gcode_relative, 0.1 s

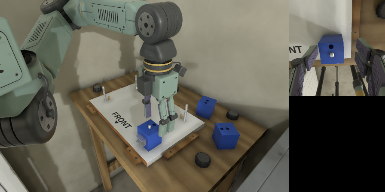R 435 -199 105, 0 0 -100, -51 -86 0, 69. Base. Camera 101 -323 410, 76 36 -54, 42 -91 -2

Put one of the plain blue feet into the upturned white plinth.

G91 G1 X13.0 Y-25.0 Z0.5 A0.0 B-0.4 C-4.4 S68.5
